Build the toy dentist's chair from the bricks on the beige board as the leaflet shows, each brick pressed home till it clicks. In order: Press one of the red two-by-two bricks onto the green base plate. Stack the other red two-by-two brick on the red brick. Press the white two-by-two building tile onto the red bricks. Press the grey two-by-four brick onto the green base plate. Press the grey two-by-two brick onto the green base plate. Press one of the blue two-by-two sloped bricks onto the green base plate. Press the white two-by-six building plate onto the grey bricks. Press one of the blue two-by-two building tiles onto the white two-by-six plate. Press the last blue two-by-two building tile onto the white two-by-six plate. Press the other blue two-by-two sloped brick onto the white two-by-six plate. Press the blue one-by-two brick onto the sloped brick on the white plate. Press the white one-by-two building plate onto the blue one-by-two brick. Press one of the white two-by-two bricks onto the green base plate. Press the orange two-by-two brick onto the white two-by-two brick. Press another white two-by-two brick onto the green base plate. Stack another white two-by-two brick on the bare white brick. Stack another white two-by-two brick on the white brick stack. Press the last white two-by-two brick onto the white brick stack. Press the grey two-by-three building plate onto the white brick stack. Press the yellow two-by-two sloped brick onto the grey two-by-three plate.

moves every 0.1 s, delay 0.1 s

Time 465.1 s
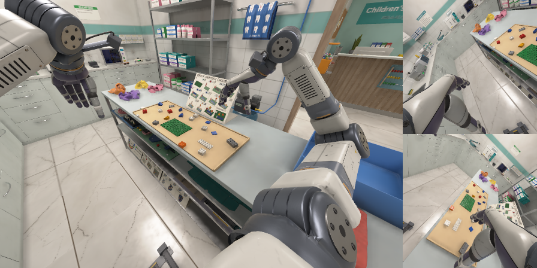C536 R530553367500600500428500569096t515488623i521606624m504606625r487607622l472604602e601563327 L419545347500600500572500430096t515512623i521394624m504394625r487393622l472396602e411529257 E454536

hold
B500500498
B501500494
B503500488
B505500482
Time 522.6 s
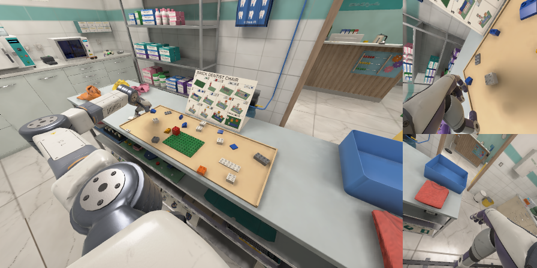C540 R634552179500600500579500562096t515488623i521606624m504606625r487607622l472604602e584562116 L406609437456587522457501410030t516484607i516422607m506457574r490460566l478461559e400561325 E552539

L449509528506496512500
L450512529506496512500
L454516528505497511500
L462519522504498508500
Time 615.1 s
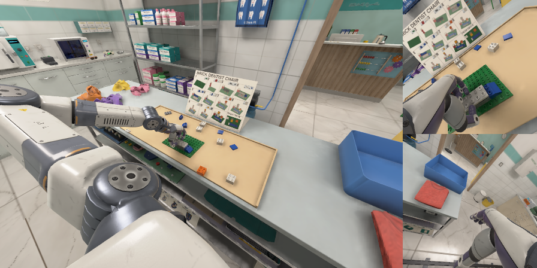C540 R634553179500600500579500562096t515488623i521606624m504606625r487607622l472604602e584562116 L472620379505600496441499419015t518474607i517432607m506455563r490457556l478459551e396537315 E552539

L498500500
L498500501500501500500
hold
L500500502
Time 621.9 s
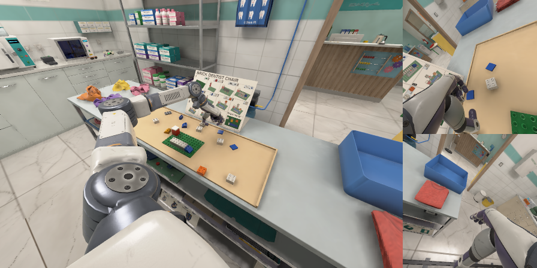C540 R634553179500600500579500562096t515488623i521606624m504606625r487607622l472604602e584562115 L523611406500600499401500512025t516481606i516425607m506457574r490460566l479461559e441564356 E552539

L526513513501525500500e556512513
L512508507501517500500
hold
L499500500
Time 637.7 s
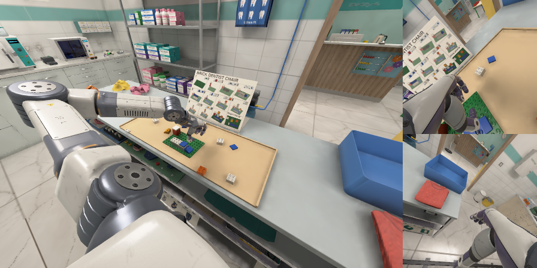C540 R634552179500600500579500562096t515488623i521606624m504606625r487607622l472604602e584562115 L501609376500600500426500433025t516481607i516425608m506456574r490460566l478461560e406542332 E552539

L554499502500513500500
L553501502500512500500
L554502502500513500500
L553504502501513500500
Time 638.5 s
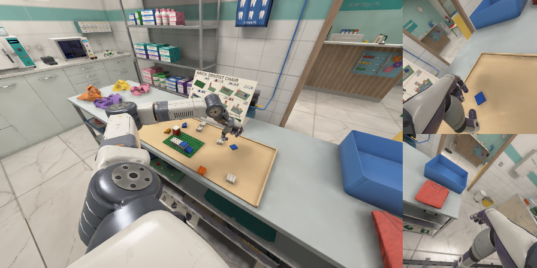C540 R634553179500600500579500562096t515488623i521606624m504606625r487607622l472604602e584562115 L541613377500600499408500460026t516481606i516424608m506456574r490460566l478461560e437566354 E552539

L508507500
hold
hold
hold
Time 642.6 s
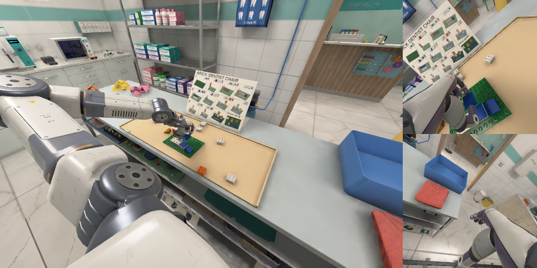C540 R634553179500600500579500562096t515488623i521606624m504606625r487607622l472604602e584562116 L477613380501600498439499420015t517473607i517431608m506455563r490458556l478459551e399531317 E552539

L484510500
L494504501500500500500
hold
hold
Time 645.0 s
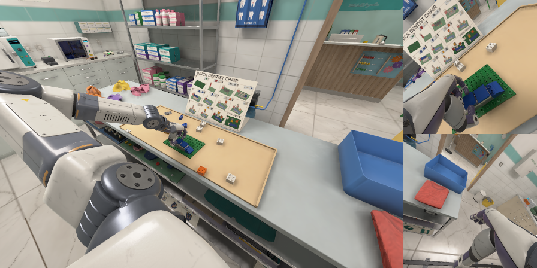C540 R634553180500600500579500562096t515488623i521606624m504606625r487607622l472604602e584562116 L472619381502600499438500421015t517473606i518431608m506455563r490457556l478458551e399531318 E552539

hold
hold
hold
hold
L499503500
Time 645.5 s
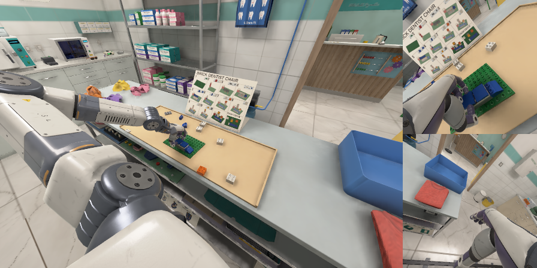C540 R634553180500600500579500562096t515488623i521606624m504606625r487607622l472604602e584562116 L472620380502600499438500421013t516472604i518433606m506455563r490457556l478458551e399532318 E552539

L499500500499499501500t503481493i502518493
L499500500500496501500
L500501501501493500500
L501501501501493499500t502482493i503517493
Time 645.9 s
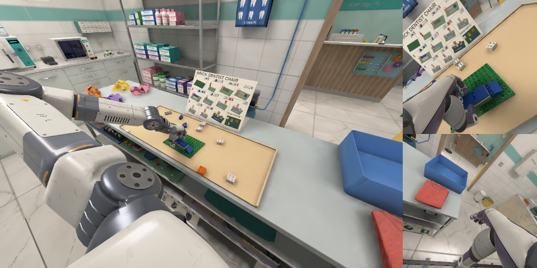C540 R634553180500600500579500562096t515488623i521606624m504606625r487607622l472604602e584562116 L472620380501600499442500418013t517472605i517432607m506455563r490457556l478458551e399532317 E552539

L501502501501495500500t502483493
L502502501501501500500i503516493
L502502500500505500500t502484494
L502502499i503516494
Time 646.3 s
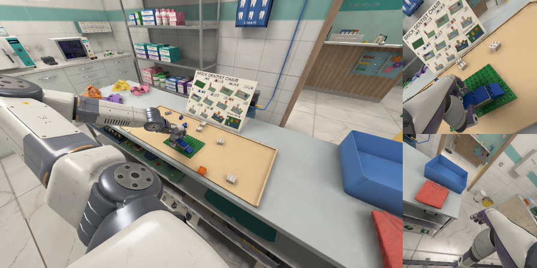C540 R634553180500600500579500562096t515488623i521606624m504606625r487607622l472604602e584562116 L473620380502600500443501418014t517472605i517432607m506455563r490457556l478458551e399533317 E552539

L501502498500499500500
L500502498500495500500
L499501499500495500500i502516493
L498501500500501501500t502485494i502515493
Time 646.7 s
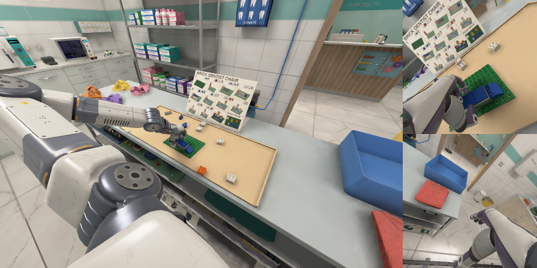C540 R634553179500600500579500562096t515488623i521606624m504606625r487607622l472604602e584562115 L473620379502600500446502416014t516472605i517432607m506455563r490457556l478458551e398533317 E552539

L498502500500506501500
L498502501500504500500i503515494
L498502502500499500500
L499502501500497500500
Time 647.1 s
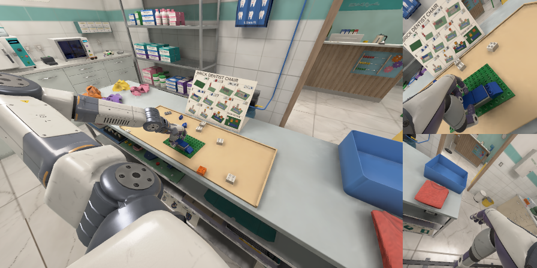C540 R634553180500600500579500562096t515488623i521606624m504606625r487607622l472604602e584562116 L472620380502600501443501418014t517472605i518432607m506455563r490457556l478458551e398532317 E552539

L500502500
L500503500
L500504500
hold
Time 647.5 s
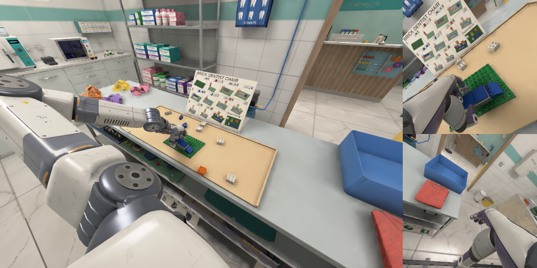C540 R634553180500600500579500562096t515488623i521606624m504606625r487607622l472604602e584562116 L472620380502600501444502417013t517472605i518432607m506455563r490457556l478458551e398533317 E552539

hold
L500503500
L500502500500500500500
L500499500
L500497500
L500496500
L500495500
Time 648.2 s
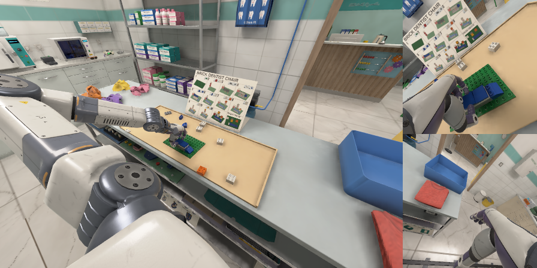C540 R634553179500600500579500562096t515488623i521606624m504606625r487607622l472604602e584562115 L472619379502600501444502417014t517472605i518432608m506455563r490457556l478458551e398532316 E552539

hold
Lt501486495
Li502514494
Lt501487495
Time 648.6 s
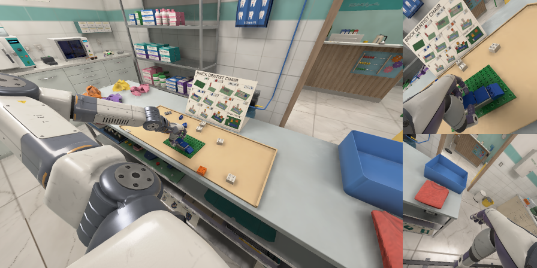C540 R634553179500600500579500562096t515488623i521606624m504606625r487607622l472604602e584562116 L472618379502600501444502417014t516472606i518432608m506455563r490457556l478458551e398532316 E552539

hold
L500501500500499499500
L499503500
L498504500500497499500
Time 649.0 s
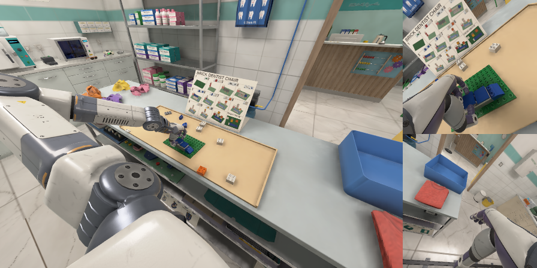C540 R634553179500600500579500562096t515488623i521606624m504606625r487607622l472604602e584562116 L472619379503600501444502417014t516472605i518432608m506455563r490457556l478458551e398532316 E552539

L499503500500496499500
L500502499500498499500
L501501498500504500500
L501501499
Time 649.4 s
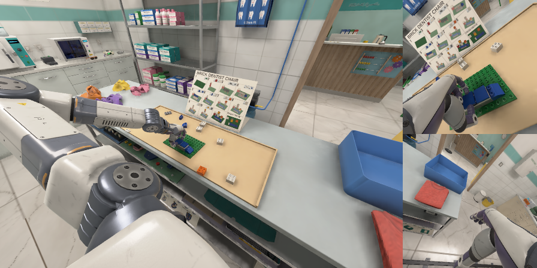C540 R634553179500600500579500562096t515488623i521606624m504606625r487607622l472604602e584562116 L472620379504600501444503417014t516472605i518432608m506455563r490457556l478458551e398533316 E552539

L502501500500501500500
L502501501500497500500
L501501501500495500500
L500501502500498500500
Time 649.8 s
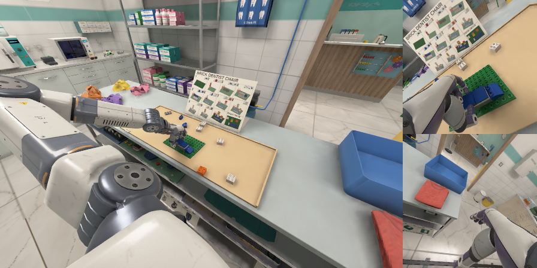C540 R634553179500600500579500562096t515488623i521606624m504606625r487607622l472604602e584562116 L473620379504600501447503415014t516472605i518432608m506455563r490457556l478458551e398534316 E552539

L500501502500504500500
L499501502500506500500
L498501501500501500500
L498501501500497500500
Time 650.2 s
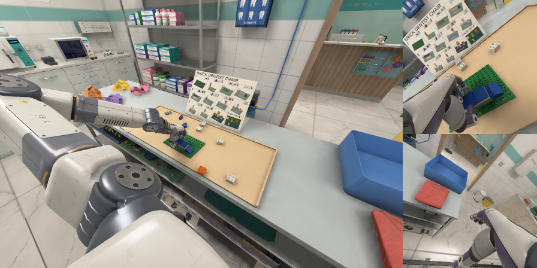C540 R634553179500600500579500562096t515488623i521606624m504606625r487607622l472604602e584562116 L472620380504600501444503417014t517472605i518432608m506455563r490457556l478458551e398532317 E552539

L499501500
L500502499
L500503499
hold
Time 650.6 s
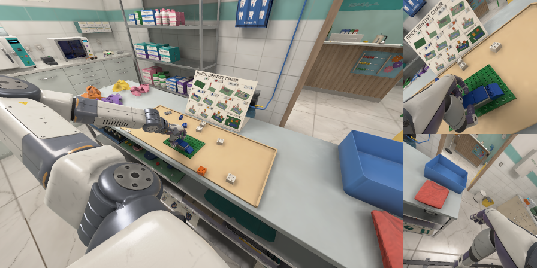C540 R634553179500600500579500562096t515488623i521606624m504606625r487607622l472604602e584562116 L472620379504600501446503416014t516472605i518432608m506455563r490457556l478458551e398533316 E552539

hold
Lt502490497i501511496
L500501500t501497499i500504499
L500500500t500501500i500499500
L499499500500501501500t499503501i500497500
L499492500499504502500t499505500i500496500
L500485501499506504500
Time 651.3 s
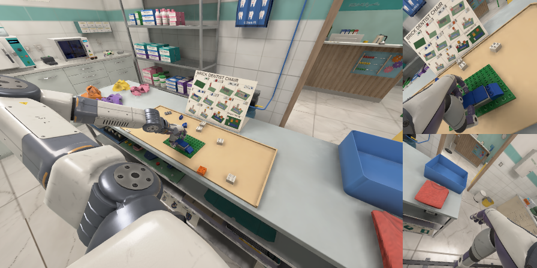C540 R634553179500600500579500562096t515488623i521606624m504606625r487607622l472604602e584562116 L472620379503600501445503417018t516474606i518429608m506455563r490457556l478458551e398532316 E552539

L501486501499505503500
Lt500501501i499500500m500501505r500501502l501502502
L500499500500501500500t501501501m500501506r500502506l500501503
Lt502495501i499506500m500501510r500502509l501502508
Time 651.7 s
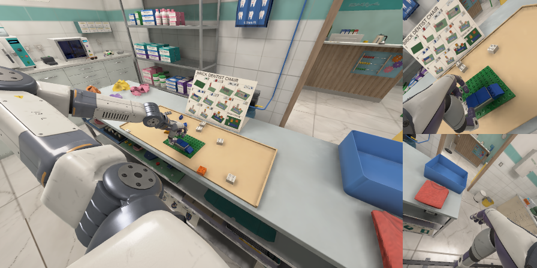C540 R634553180500600500579500562096t515488623i521606624m504606625r487607622l472604602e584562116 L472615379500600500440500420021t515478606i518427608m506456566r490458557l478459552e399528316 E552539

Lt502492501
Lt501495499i501506498m500500503r500500503l501501503
L500500500t500499500i500505500m500500502r500500501l500500501
Lt500495500i500505500m500500501
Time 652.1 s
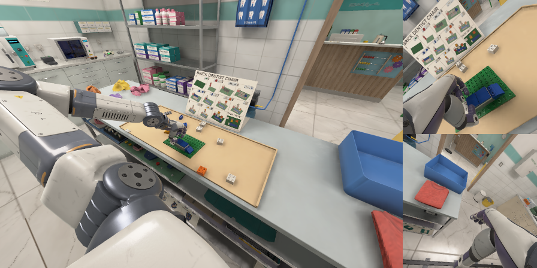C540 R634553179500600500579500562096t515488623i521606624m504606625r487607622l472604602e584562116 L472615379500600500440500420012t517472606i518433607m506457573r490460565l479461559e399528316 E552539

Lt500499501i500504501l500500501
Lt500498500i500504500
Lt500498500i500502500
Lt501499499i501503499
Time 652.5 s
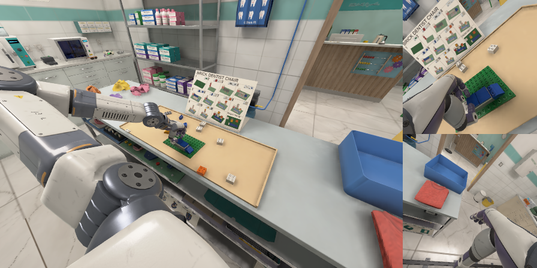C540 R634553179500600500579500562096t515488623i521606624m504606625r487607622l472604602e584562115 L472616379500600500440500420007t517469607i518438608m506457574r490460566l479461560e399528316 E552539

Lt501492496i502510495m500500498r500500498l500500498
L500501500t500499499i500503499m500499500r500500501l501500500
L500504500t499500501i499497501m500500501r500500501
L500508500l500500501
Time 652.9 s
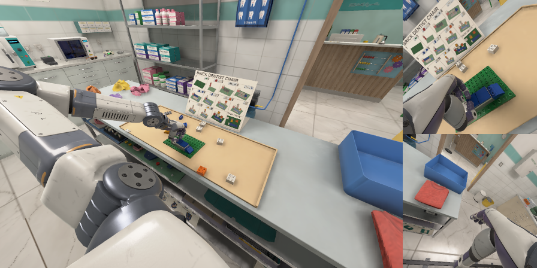C540 R634553179500600500579500562096t515488623i521606624m504606625r487607622l472604602e584562116 L472616379500600500440500420000t518465605i519444606m506456573r490460566l479461559e399529316 E552539

L499511499t500501501
L499512499
L499510499
Li500500501
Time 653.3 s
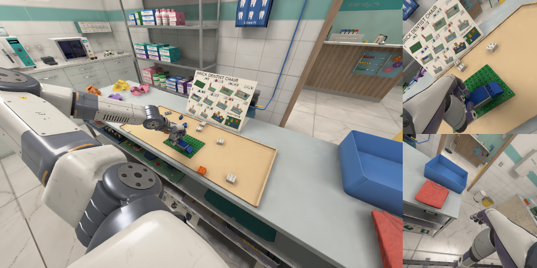C540 R634553180500600500579500562096t515488623i521606624m504606625r487607622l472604602e584562116 L472619380500600501440501420003t517466605i518440606m506457574r490460566l479461560e399530318 E552539

Lt501502501i500499502
Lt500502502
Li499499503
L500504499t500502502
L500499500
L500493500t501504502i499496503
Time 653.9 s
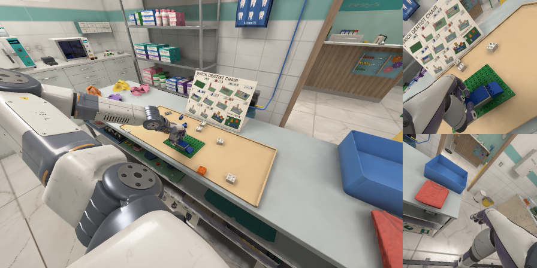C540 R634553180500600500579500562096t515488623i521606624m504606625r487607622l472604602e584562116 L472618380500600501440501420004t517467606i518440607m506457574r490460566l479461560e399530317 E552539

L500487500i499495502e498496494
L501481503t500501500i500497500
L501476509t499499499i500500499
L501480511i500501499
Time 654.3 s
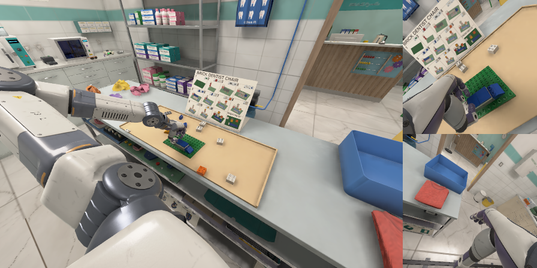C540 R634552180500600500579500562096t515488623i521606624m504606625r487607622l472604602e584562116 L472611381500600500440500420008t518470607i518436609m506457574r490460566l479461560e399528315 E552539

L501490507i500501499
L500498502
Li500501499
hold
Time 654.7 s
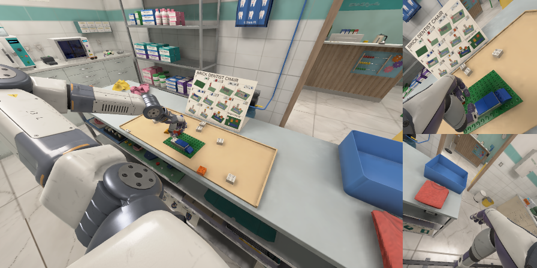C540 R634552179500600500579500562096t515488623i521606624m504606625r487607622l472604602e584562115 L472609383500600500440500420007t517469607i518436608m506457574r490460566l479461560e399527315 E552539

hold
Lt501503504i499496506m500500504
Lt501515513i500483515m499495522
Lt501529517i502469516m498471543
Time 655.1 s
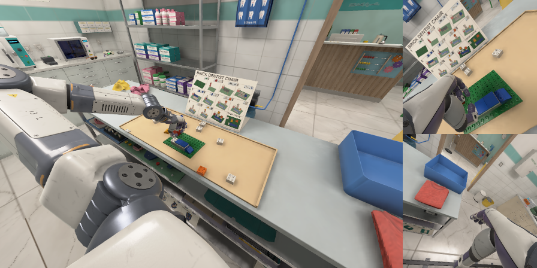C540 R634552179500600500579500562096t515488623i521606624m504606625r487607622l472604602e584562115 L472609382500600500440500420015t518474612i517430616m506457582r490460566l479461560e399527315 E552539

Lt500534512i505467509m499448543
Lt498527503i506477501m501446525
Lt497515499m502464507
Lt498507498i502497499
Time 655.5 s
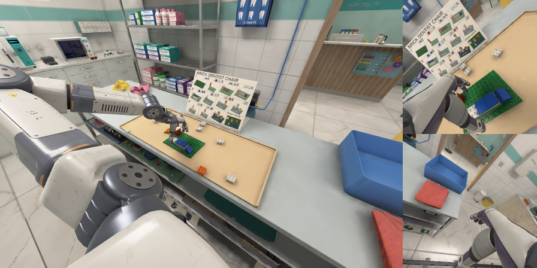C540 R634553179500600500579500562096t515488623i521606624m504606625r487607622l472604602e584562116 L472609383500600500440500420096t516511623i523396625m506396626r490460566l479461560e399527315 E552539

hold
L500499501500499500500t499491501i501505500m500505499
L501496507501495501500t499484502i501512501m500511500
L502493515502490502500i500510500m500511500
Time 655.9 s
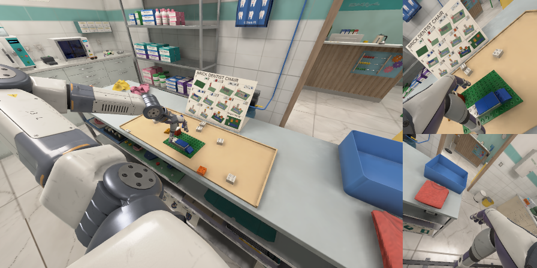C540 R634552179500600500579500562096t515488623i521606624m504606625r487607622l472604602e584562116 L473608384499600500442500419088t515505624i524403627m506400625r490460566l479461560e400527316 E552539

L504492525502487503500m500512500
L504494533502486503500t501495500i500506499m500512500
L505496537502486503500t501500498i500510500m500512500
L504498537502487504500t500499498i500511500m500512500
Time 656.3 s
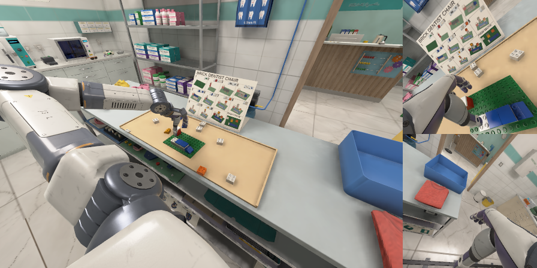C540 R634553179500600500579500562096t515488623i521606624m504606625r487607622l472604602e584562116 L474606395495600502458500409065t515494625i524414626m506416626r490460566l479461560e403532324 E552539

L505499537501487504500t500492500i500510500m500505500
L505500537501487504500t500489500i500504500m500504500
L505501537501486503500t500490500i500503500
L504503537502486504500t500494499i500506499m500506499r500500499l500500499
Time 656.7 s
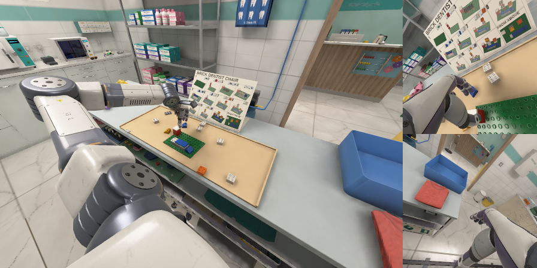C540 R634553179500600500579500562096t515488623i521606624m504606625r487607622l472604602e584562116 L476605410490599502475499403048t515485625i523422626m506423626r490460566l479461560e410541335 E552539

L504504538502486504500t500498500i500501500m500501500r499500500l501500500
L505506536501488504500t500492499i500504499m500504499r500500499l500500499
L504509528501492503500t499500500i500498500m500498500r500500501l500500501
L503510519t500501500
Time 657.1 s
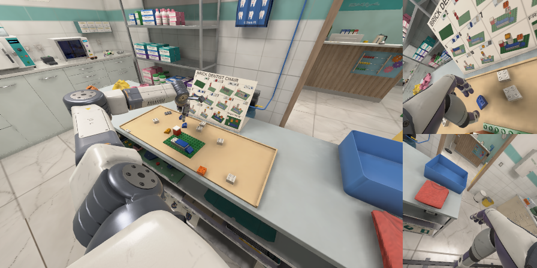C540 R634552179500600500579500562096t515488623i521606624m504606625r487607622l472604602e584562115 L477608424485599501491499400038t515479624i523426625m506426625r490460566l478461559e419554344 E552539

L500506509
L500502503
hold
hold
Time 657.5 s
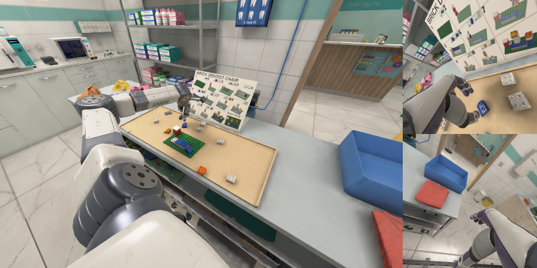C540 R634553180500600500579500562096t515488623i521606624m504606625r487607622l472604602e584562116 L477609426485599502492500400043t515482624i523424625m506424625r490460567l478461560e420556345 E552539

hold
L499513498500495500500
L499524495500490499500
L498529495500491500500
L498524499500496500500
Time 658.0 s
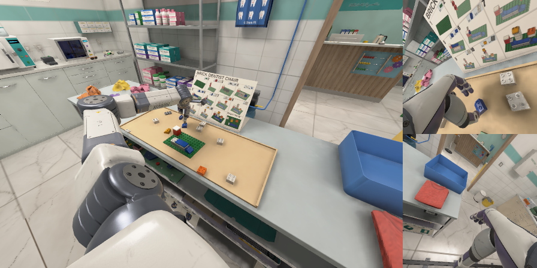C540 R634553179500600500579500562096t515488623i521606624m504606625r487607622l472604602e584562116 L477616425485599500500500400043t515482624i523424625m506424625r490460567l478461560e421557346 E552539

L497517500
L498511500
hold
hold
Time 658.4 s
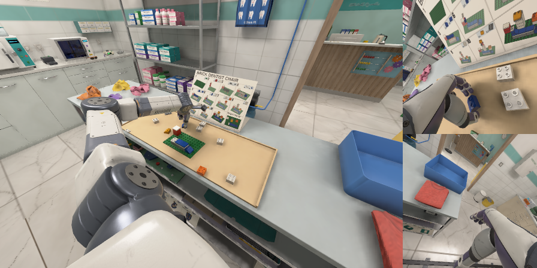C540 R634552179500600500579500562096t515488623i521606624m504606625r487607622l472604602e584562116 L476622425485599500502500400043t515482624i523424625m506424625r490460567l478461560e422558346 E552539

hold
L500500500t500488500i500512500m500511500
hold
Lt500493500i500508500m500508500r500500499
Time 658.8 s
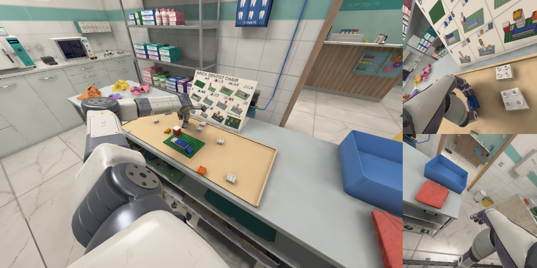C540 R634553179500600500579500562096t515488623i521606624m504606625r487607622l472604602e584562116 L476622425485599500502500400029t515475625i524432626m506432625r490460567l478461560e421558346 E552539

Lt501495498i500501499m500500499l501500499
Lt501487496i499503498m500503498r500500497l501500497
Lt502480494i499507498m500507497r500500497
L500498500t501482495i499509498m500508497r500500497l501500497
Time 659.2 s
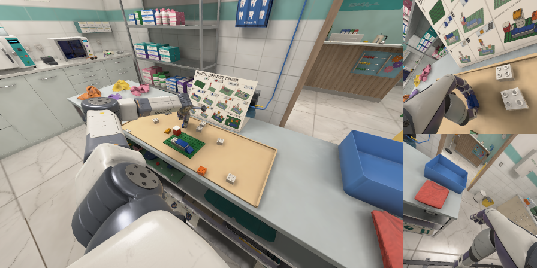C540 R634553179500600500579500562096t515488623i521606624m504606625r487607622l472604602e584562116 L476622425485599500502500400027t515473624i524431625m506431625r490460564l479461558e421558346 E552539

L500493500i499511498m500510497r500500497l501500497
L500485500i499511497r500500497
L500476500t502482495r500500497l500500498
L500477500r500500497l500500498
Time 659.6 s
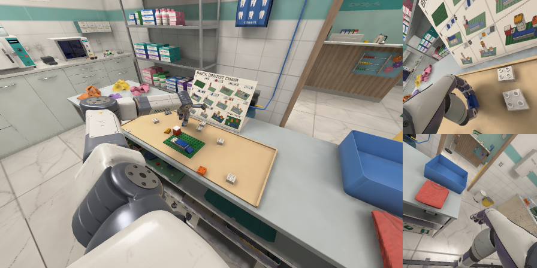C540 R634553179500600500579500562096t515488623i521606624m504606625r487607622l472604602e584562115 L476617425485599500502500400026t515473624i524432625m506432625r490460560l479461555e421557346 E552539

L500486500
Lr500499498l500499498
hold
hold
L500501500500511500500r500499499l500499499
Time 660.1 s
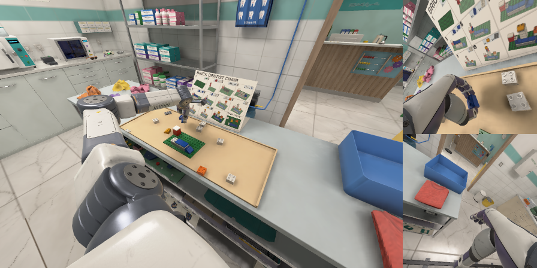C540 R634552179500600500579500562096t515488623i521606624m504606625r487607622l472604602e584562115 L476613425485599500502500400026t515473624i524432625m506432625r490459558l479460552e420556345 E552539

L499502499500522500500
L497503499500529500500
L497504499500530500500r499499499l500499499
L497504500500530500500
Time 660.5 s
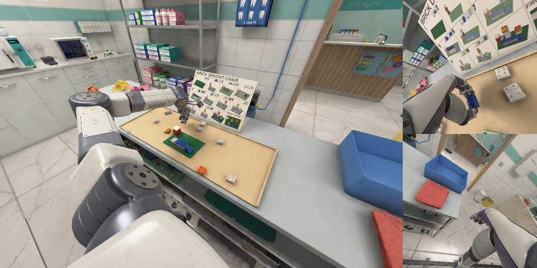C540 R634553180500600500579500562096t515488623i521606624m504606625r487607622l472604602e584562116 L476614425485599504473500404026t515473624i524432625m506432625r490459557l478459551e416550342 E552539

L497505500499529499500
L497504500500528499500
L497504500500529499500
L497504500500529500500
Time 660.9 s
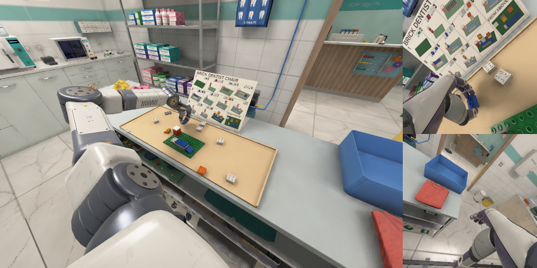C540 R634553179500600500579500562096t515488623i521606624m504606625r487607622l472604602e584562115 L475616425488599509437500422026t515473624i524432625m506432625r490458556l478458551e414547340 E552539

L497504500500529500500
L498505500500530500500
L498505500500530500500
L499505500500530500500
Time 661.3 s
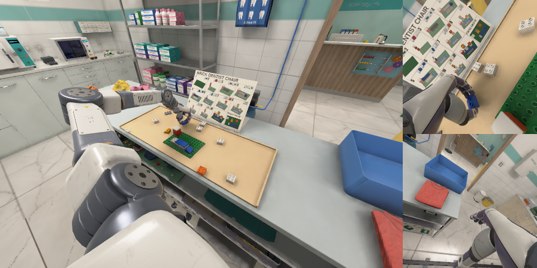C540 R634553179500600500579500562096t515488623i521606624m504606625r487607622l472604602e584562116 L474618425493599513412500453026t515473624i524432625m506432625r490458556l478458551e416551342 E552539

L499504500500530500500
L500504500500530499500
L500505500500530500500
L499505500500529500500
